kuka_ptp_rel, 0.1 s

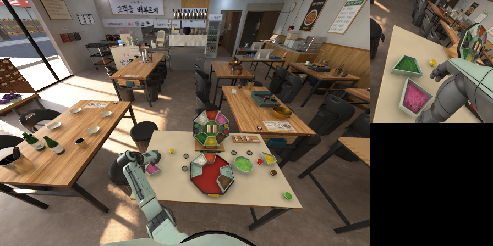R joints -77 23 88 -36 -98 66, 326 532 905, 0 -1 -100, 100 2 0, 104, tips 20 -5 149, 31 117 150, 9 118 150, -13 48 79. Torso joints 694. Base. Head 38 40. Camera 97 53 1684, 60 47 -64, 61 -79 0

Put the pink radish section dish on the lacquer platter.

PTP_REL {A1 -0.14, A2 0.34, A3 -0.56, A4 0.03, A5 -0.01, A6 0.49}
